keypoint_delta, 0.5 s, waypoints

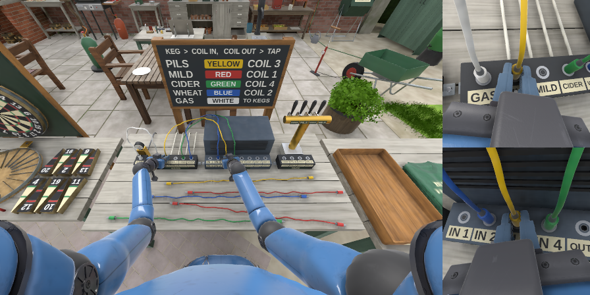R 33 795 575, -21 60 77, 97 1 26, 15. L -342 794 575, 21 61 77, 97 0 -26, 15. Base. Head 0 50. Camera 876, 0 77 64, 100 0 0

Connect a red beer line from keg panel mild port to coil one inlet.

R500499500486499496513499503 L500499500513499497486499504 B500500500 E500500
